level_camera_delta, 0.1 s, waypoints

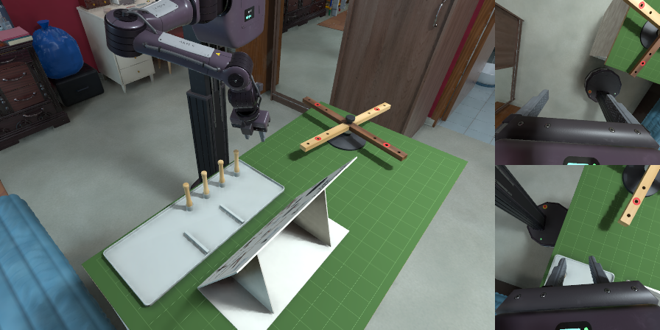R 23 611 825, 18 92 35, 94 -5 -33, 43. L 394 400 1461, 0 100 0, -49 0 -87, 110. Base. Camera 761, 0 67 75, 100 0 0

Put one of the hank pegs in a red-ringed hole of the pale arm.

R474498488503518502500 L500500501500500500500 B500500500
